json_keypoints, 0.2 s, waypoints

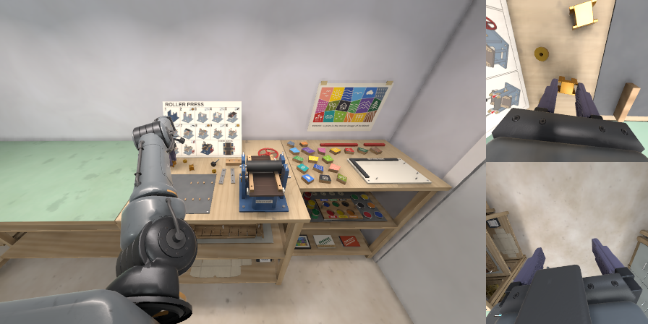R 420 -331 260, 0 0 -100, 0 -100 0, 94. L -141 899 40, 0 0 -100, -26 -97 0, 35. Base. Head 83 36. Camera 171 86 602, 10 80 -59, 99 -12 0
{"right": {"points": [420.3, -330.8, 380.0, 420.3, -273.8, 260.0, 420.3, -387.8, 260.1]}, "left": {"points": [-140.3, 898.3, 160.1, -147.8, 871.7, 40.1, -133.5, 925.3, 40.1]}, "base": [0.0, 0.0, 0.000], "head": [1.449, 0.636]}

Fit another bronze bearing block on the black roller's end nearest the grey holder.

{"right": {"points": [420.3, -330.3, 380.2, 420.4, -273.3, 260.2, 420.4, -387.3, 260.2]}, "left": {"points": [-121.4, 886.3, 190.1, -124.6, 876.4, 70.1, -119.4, 895.9, 70.1]}, "base": [-0.1, -0.1, 0.000], "head": [1.448, 0.637]}
